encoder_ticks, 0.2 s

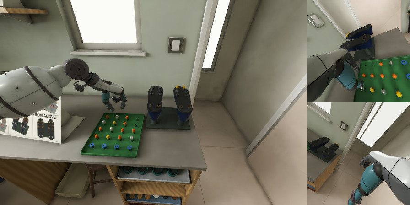R joints 105 82 -17 124 -84 109 -142, 469 -433 469, 0 0 -100, 100 0 0, 119, tips 21 -14 152, 30 130 154, 6 130 155. L joints 97 58 -59 105 93 -67 -20, 728 224 124, 1 -1 -100, -48 88 -2, 14, tips 21 -34 153, 23 -82 155, 8 -54 93. Torso joints 369. Base. Head 3 36. Camera 243 5 514, 81 4 -59, 5 -100 0
3240,2984,1856,3459,1087,3292,436,119,21,-14,152,30,130,154,6,130,155,3157,2710,1377,3242,3102,1288,1815,14,21,-34,153,23,-82,155,8,-54,93,369,0,0,2048,2082,2457

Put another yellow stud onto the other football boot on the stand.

3240,2983,1856,3458,1086,3293,436,119,21,-14,152,30,130,154,6,130,155,3117,2744,1377,3250,3109,1317,1779,14,21,-34,153,23,-83,156,8,-54,93,369,0,0,2048,2083,2457
